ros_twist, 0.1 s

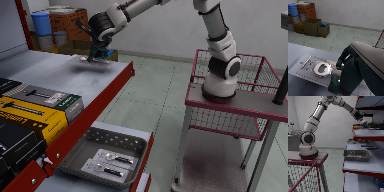R 538 -671 444, 1 -50 -86, -100 0 -1, 13, tips 18 27 107, 18 65 108, 6 45 62, -10 43 55. Camera 1274 -229 768, -82 -23 -52, -28 96 2

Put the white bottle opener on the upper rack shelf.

twist: {linear: {x: 0.105, y: -0.030, z: -0.058}, angular: {x: 0.03, y: -0.01, z: -0.02}}
gripper: {position: 0.000}
thumb: {thumb_x: 0.000, thumb_y: 0.000, thumb_z: 0.000}
index: {index_x: 0.000, index_y: 0.000, index_z: 0.000}
middle: {middle_x: 0.000, middle_y: 0.000, middle_z: 0.000}
ring: {ring_x: 0.000, ring_y: 0.000, ring_z: 0.000}
